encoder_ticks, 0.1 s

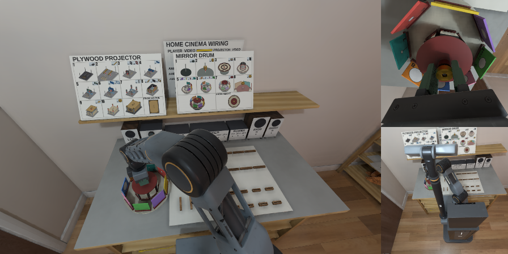R joints -44 31 97 0 52 117, 402 334 149, 0 0 -100, -95 -30 0, 29. Torso joints 481. Base. Head -6 39. Camera 25 159 740, 77 -8 -63, -10 -100 0
1544,2396,3156,2048,2639,3377,29,481,0,0,2048,1983,2492

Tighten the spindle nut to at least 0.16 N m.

1543,2394,3161,2042,2635,3695,16,481,0,0,2048,1983,2493
